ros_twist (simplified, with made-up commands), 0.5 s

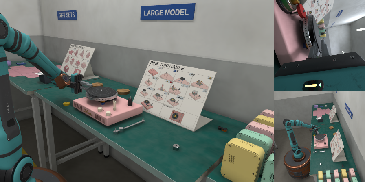R 340 358 119, 90 -44 -9, 8 -4 100, 13. Base. Camera 579 -756 460, 2 95 -30, 100 -1 3

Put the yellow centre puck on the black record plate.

twist: {linear: {x: -0.069, y: 0.032, z: 0.029}, angular: {x: 0.04, y: 0.04, z: -0.02}}
gripper: {position: 0.013}
cmd_vel: {linear: {x: 0.000, y: 0.000}, angular: {z: 0.000}}
